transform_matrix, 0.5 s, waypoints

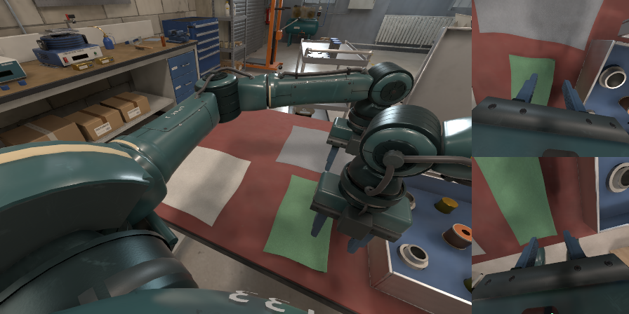R 333 47 88, 1 0 -100, 25 -97 0, 50. L 519 101 87, 0 1 -100, 24 -97 -1, 50. Base. Head 43 40. Camera 91 58 414, 56 52 -64, 68 -73 0
right matrix: 0.969 0.247 0.008 0.333 0.247 -0.969 0.003 0.047 0.009 -0.001 -1.000 0.088; gripper: 0.050
left matrix: 0.972 0.235 -0.004 0.519 0.235 -0.972 0.008 0.101 -0.002 -0.009 -1.000 0.087; gripper: 0.050
base: 0.000 0.000 0.000
head: 0.751 0.699

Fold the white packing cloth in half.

right matrix: 0.969 0.246 0.007 0.333 0.246 -0.969 0.002 0.047 0.007 -0.001 -1.000 0.092
left matrix: 0.973 0.231 -0.006 0.519 0.231 -0.973 0.009 0.101 -0.004 -0.011 -1.000 0.092
base: 0.000 0.001 0.000
head: 0.750 0.699
